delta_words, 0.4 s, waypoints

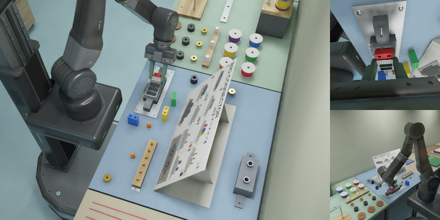R -31 1127 906, -16 86 -48, 95 0 -31, 36. Base. Camera 1188, 0 83 56, 100 0 0

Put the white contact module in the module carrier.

R left 1 down 2 near 1 tipaway 0 open 10 B500500500
